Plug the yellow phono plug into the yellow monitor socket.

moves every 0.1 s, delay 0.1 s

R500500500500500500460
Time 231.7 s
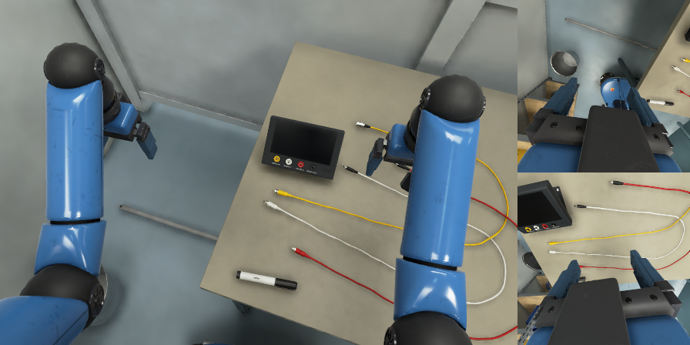C565 R563667326500600500597500477094e548626249 L431667341500600500597500477094e432632265

R497501501501497501460
R492504502503494502460
R487507503506490503500
R484509504508486504500 L500499499
R481510505508484505460
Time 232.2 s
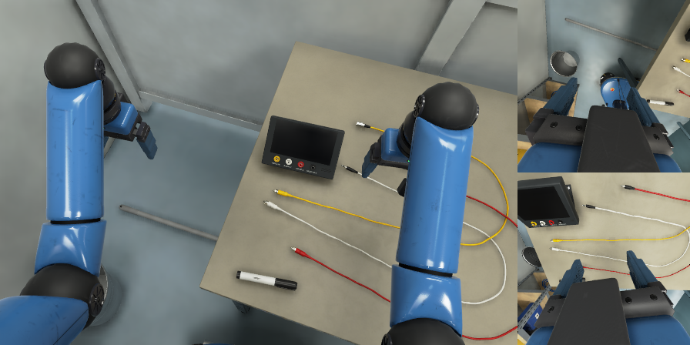C565 R558670328495600507600505492067e546628246 L432667341500600500597500477094e432632265

R480510505509484505460
R480510505509485505470
R481510505508485505500
R481510505508484505500
R481510504509484505500
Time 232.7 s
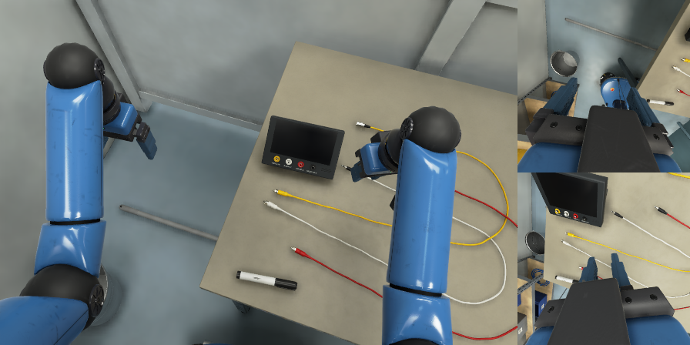C565 R547675330482596519596514524024e545631241 L431667341500600500597500477094e432632265

R481509504509485505500
R480509504509485505500
R480509504509484505500
R480509504508484504500
R481509504508485504500
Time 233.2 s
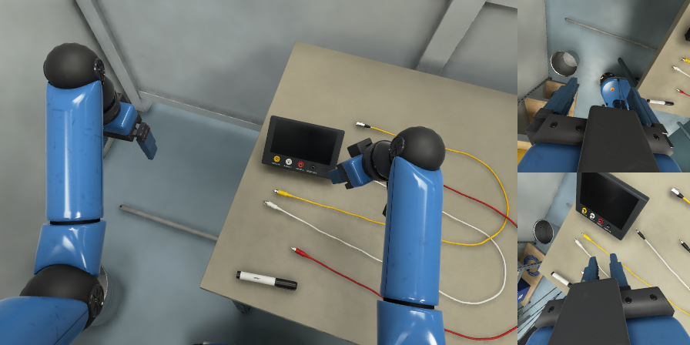C565 R536681333466590527583515553024e544633238 L431667341500600500597500477094e432632265

R481509503509485505500
R480509503509484505500
R480509503508484505500
R480509503508485505500
R480509503509485505500
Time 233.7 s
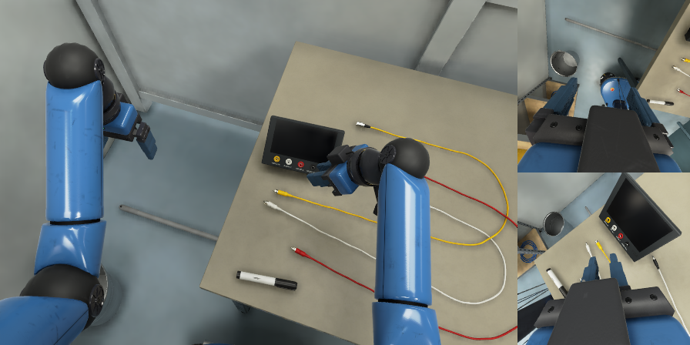C565 R525686335450582528562511578024e543632239 L432667341500600500597500477094e432632265

R481509503509484505500
R481509503508484505500
R482508502507486504500
R485506502507488504500
R489505501506491503500
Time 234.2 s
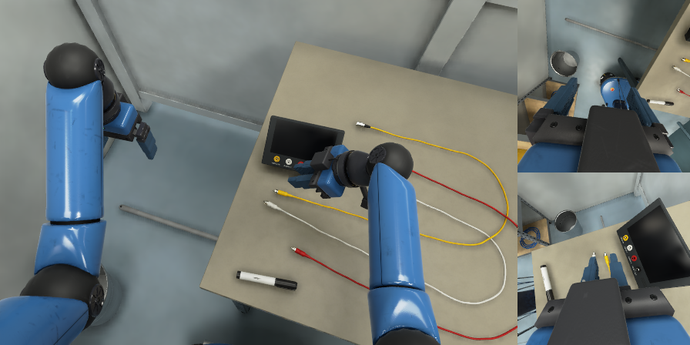C565 R515691336436573524537503593024e543629245 L431667341500600500597500477094e432632265

R492503501504494502500
R495502500502496501500
hold
hold
hold
R500503499 L500503500
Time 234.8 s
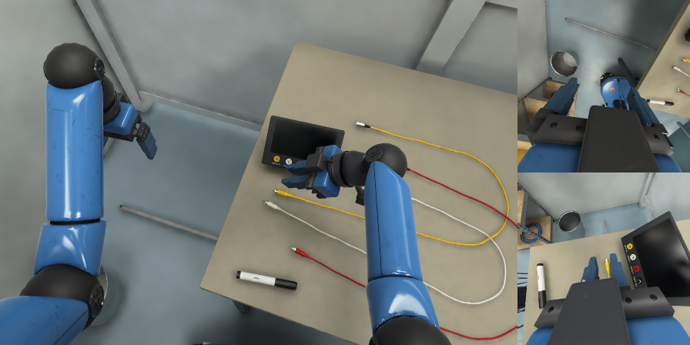C565 R512692337433571522531500595024e543627247 L431667341500600500597500477094e432632265

R500510499e500508501 L500509500e500509500
R500517500e500517501 L500517500e500517500
R500523500e500520502 L500523500e500522499
R500523501e500519502 L500524500e500521499
R500521500e500519501 L500521500e500520500
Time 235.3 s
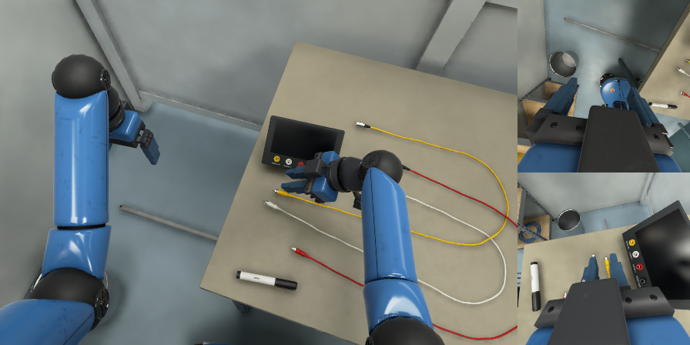C565 R512701337433571522531500595024e543635248 L431675341500600500597500477094e432640265

R500517499e500520500 L500517500e500519501
R500511499e500521498 L500510500e500518502
hold
hold
hold
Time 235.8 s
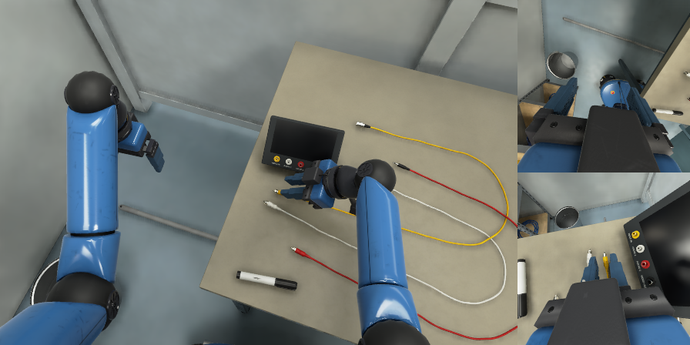C565 R512707337433571522531500595024e543643247 L432681341500600500597500477094e432647265

hold
hold
R497505501
R495511502
R494515502
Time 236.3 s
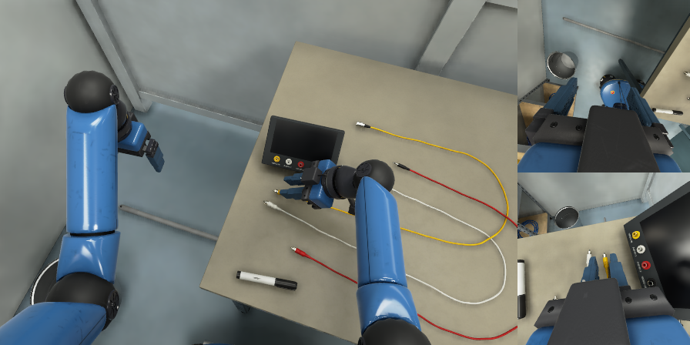C565 R511710337433571522531500595024e543641249 L432682341500600500597500477094e432647265

R494516502
R496513501
R499510500
R500506500 L500500499
R500503500
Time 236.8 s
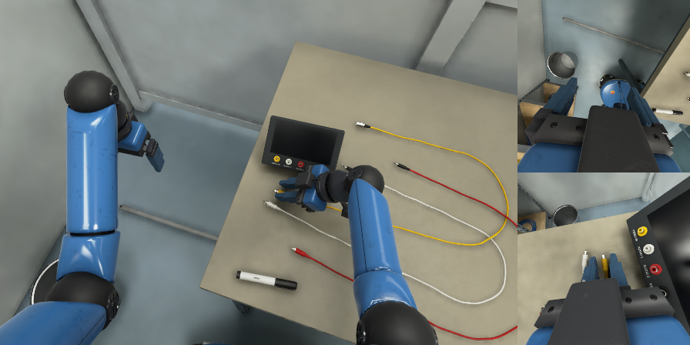C565 R509716338433571522531500595024e543638254 L431682341500600500597500477094e432647265

R500501500
hold
hold
R500500500500500500476
hold
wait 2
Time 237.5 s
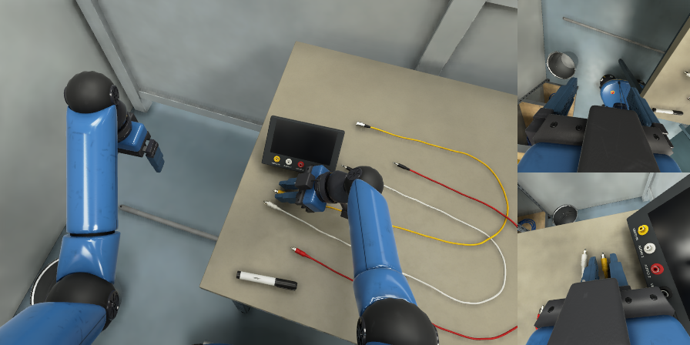C565 R509717338433571522531500595013e543637254 L431682341500600500597500477094e432647265

hold
hold
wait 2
R500497499497503502500
R500495499494507503500
R500493499492510505500
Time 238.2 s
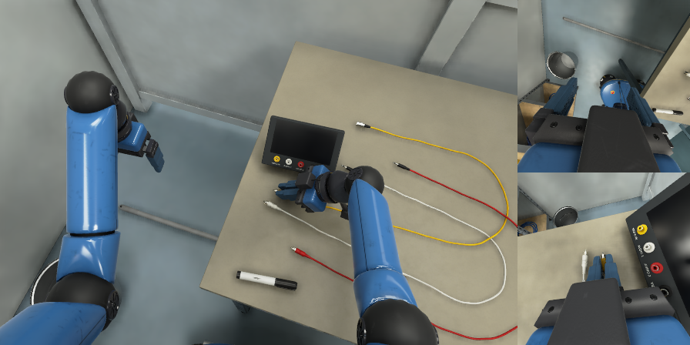C565 R509716338432570523536505593010e543638253 L431682341500600500597500477094e432647265

R500492499490512506500
R501492499489513506500
R501491499489513506500
R501492499489513506500
R501492500489513506500
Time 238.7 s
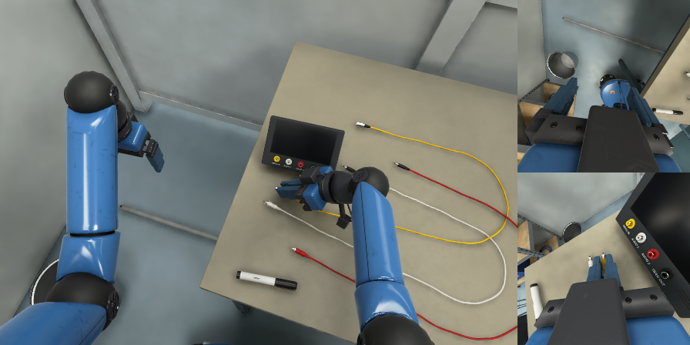C565 R510711337431567525555528579010e543642248 L431682341500600500597500477094e432647265

R501492501489513506500
R501492501490513506500
R501492501490513507500
R502492501489513507500
R502493501489513506500
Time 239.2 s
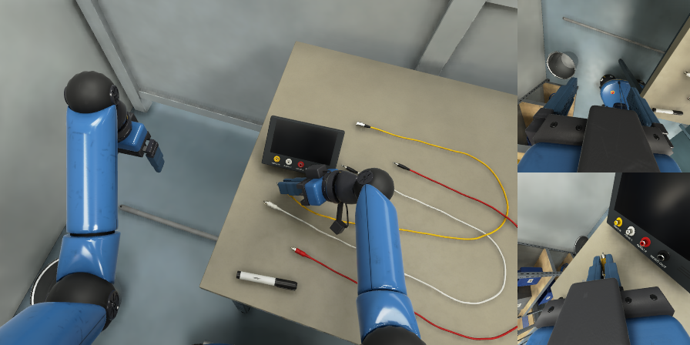C565 R511707338429565529568549555010e543644245 L431682341500600500597500477094e432647265

R502494502489513506500
R502493502489513506500
R503493502489513506500
R503494503490513506500
R502494503490513506500
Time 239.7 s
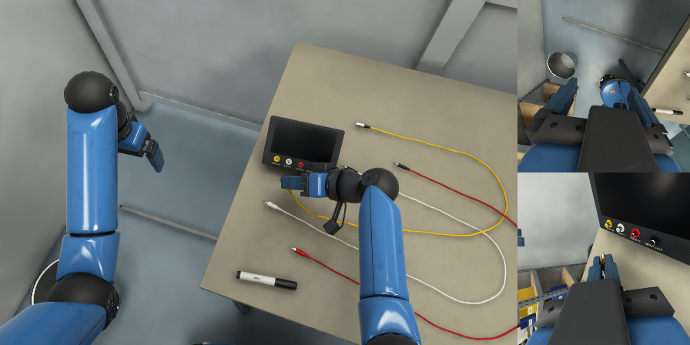C565 R512704339430563534571566525010e543645243 L431682341500600500597500477094e432647265

R502494503489513506500
R503495502489513506500
R503495503489513506500
R502495503489513506500
R502495503490513506500
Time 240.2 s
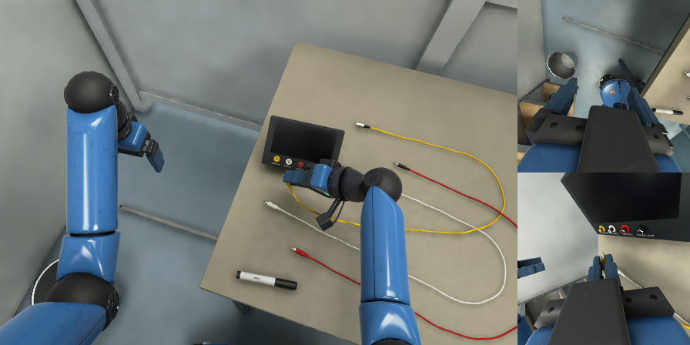C565 R513701341432563538565575492010e543646241 L431682341500600500597500477094e432647265

R502496503490513506500
R502496503489513506500
R502496504489513506500
R502497504489513506500
R502498504489513506500
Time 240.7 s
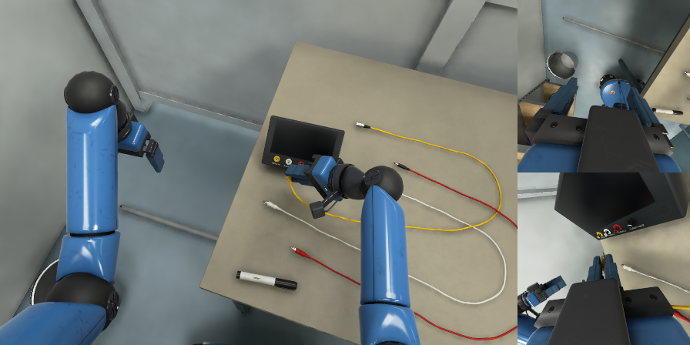C565 R515699343435563541550577461010e543647240 L431682341500600500597500477094e432647265

R502498503489513506500
R502498503490513506500
R501499503490513506500
R501499503489513506500
R501500503489513506500
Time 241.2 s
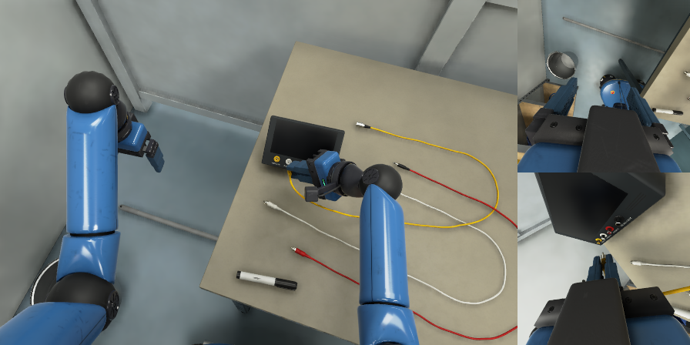C565 R516698345438565544528571436010e543647240 L431682341500600500597500477094e432647265

R501500503490513506500
R501501503491511505500
R500501502492509504500
R500501501494507503500
R500500501496505502500
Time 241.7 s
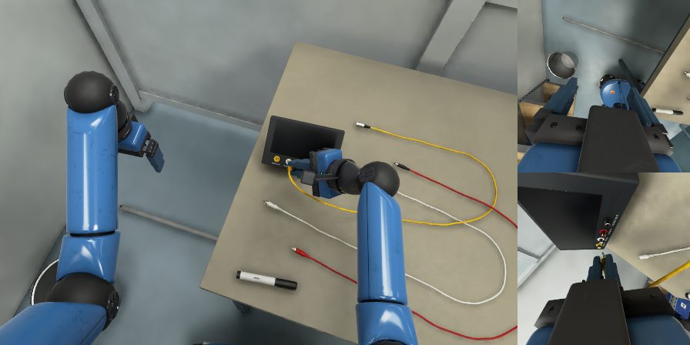C565 R516699346441567545508561421010e542646241 L431682341500600500597500477094e432647265

hold
hold
hold
hold
R493500501
R486500504
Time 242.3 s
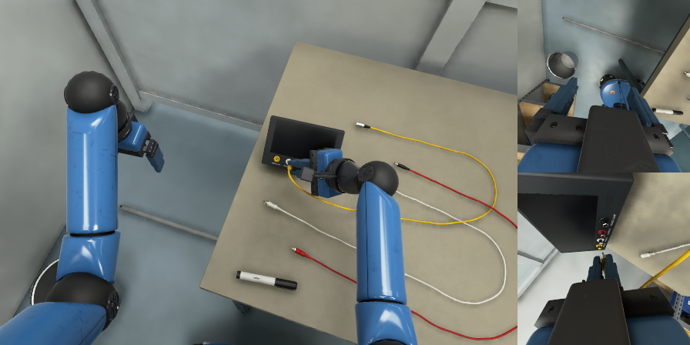C565 R515699346441567545506560420010e542646241 L432682341500600500597500477094e432647265

R482501506
R482503508
R487505508
R493505506499500500500
R497504504
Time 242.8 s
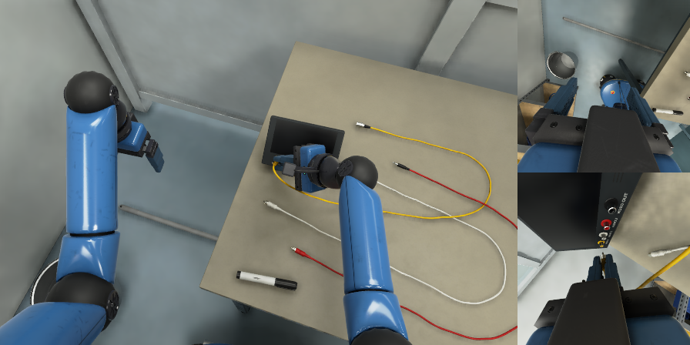C565 R507701350441567545506559420010e539644246 L431682341500600500597500477094e432647265

R500503503
hold
hold
hold
R500501500
R501502502
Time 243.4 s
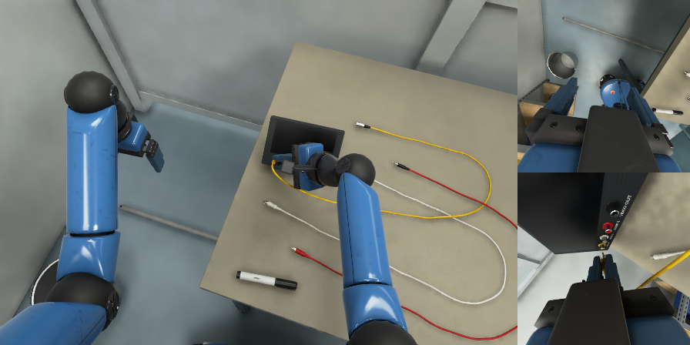C565 R507702351441567545506559419010e539643247 L431682341500600500597500477094e432647265

R501503503
R501504503
R501504502
R501503503
R501503503
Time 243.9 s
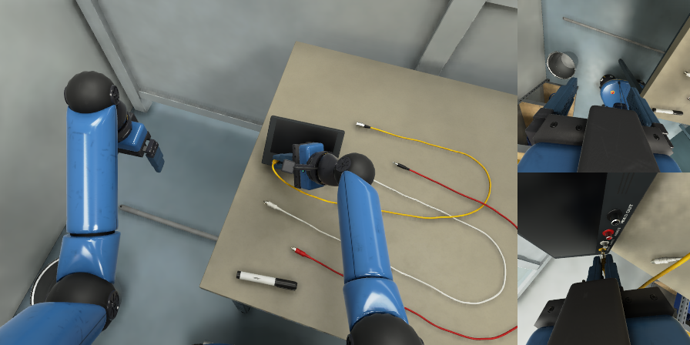C565 R507704353441567545506559419010e539641250 L431682341500600500597500477094e432647265

R501504503
R501505504
R501506505500501500500
R501506505
R501507506
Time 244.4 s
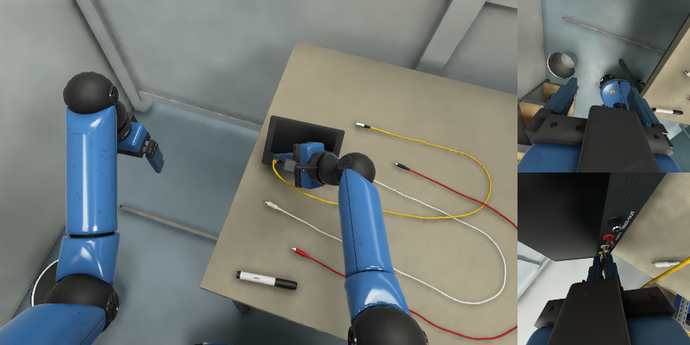C565 R508705353440567544506559420010e540639253 L431681341500600500597500477094e432647265

R502509507
R502509507
R501508506
R500502502500501499500
hold
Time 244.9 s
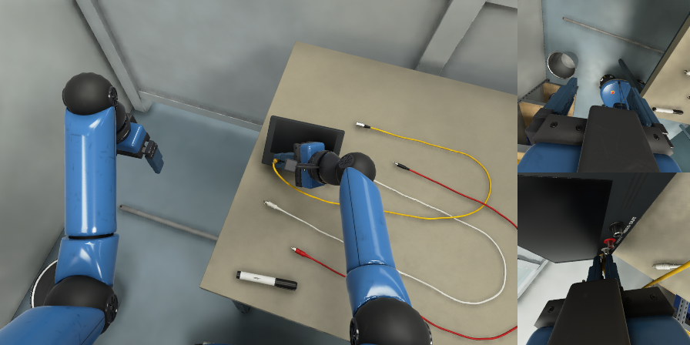C565 R508706354440566545506559420010e540637254 L431681340500600500597500477094e432647265

R500502502
L500500500
hold
R500502503
R500502502500501499500
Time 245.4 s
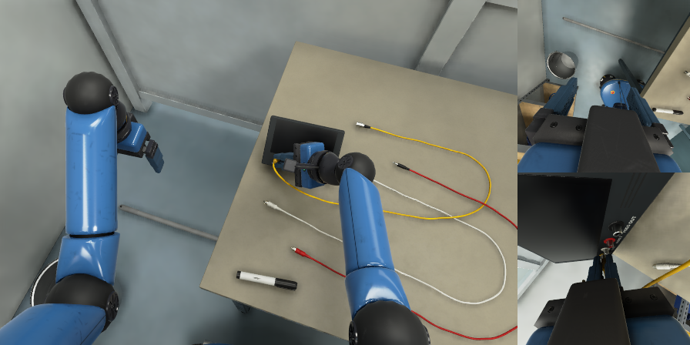C565 R508706354440567545506559420010e540638254 L431681341500600500597500477094e432647265

R500500500
hold
R500499500
hold
hold
R500500501500500500516
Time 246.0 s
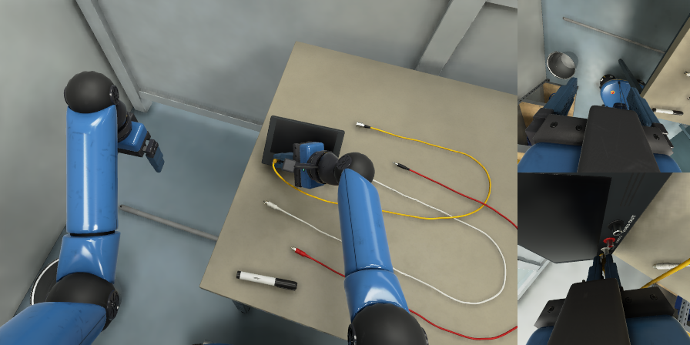C565 R508706354441567545506559419010e540639253 L431682341500600500597500477094e432647265

R500501501
hold
R501500501
R504496498
R508490494
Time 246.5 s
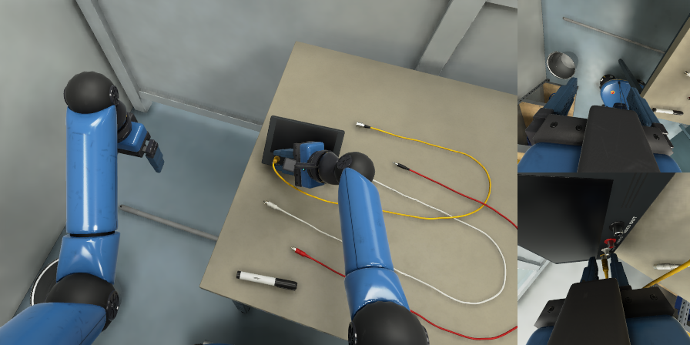C565 R509705354441567545506559419026e540639252 L431682341500600500597500477094e432647265

R514480487
R520471483
R521472484
R516478487500500500500
R511485491
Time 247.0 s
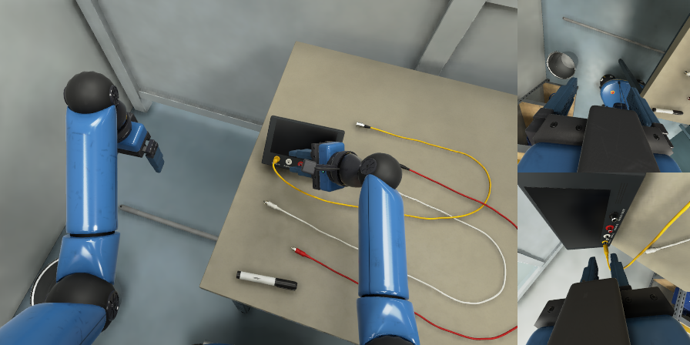C565 R518693347441567545506559420026e543646241 L431682341500600500597500477094e432647265

R507491496
R503496498
hold
hold
hold
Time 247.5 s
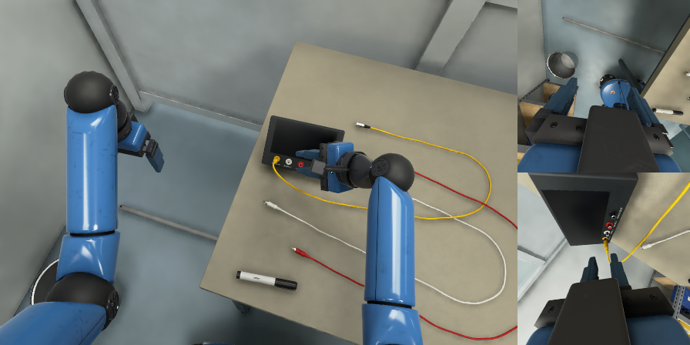C565 R520690345441567545506559419026e543647240 L431682341500600500597500477094e432647265

hold
hold
hold
hold
hold
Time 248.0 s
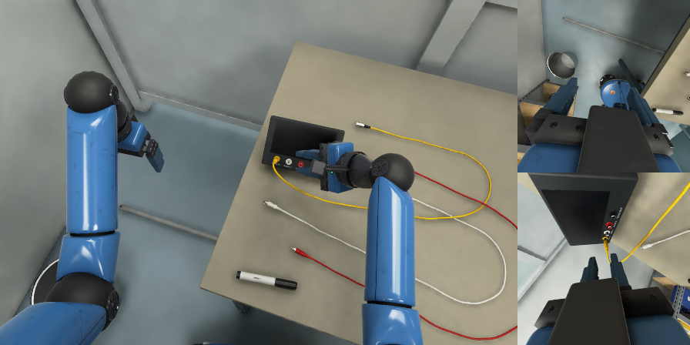C565 R520690345441567545506559419026e543647240 L431682341500600500597500477094e432647265

done
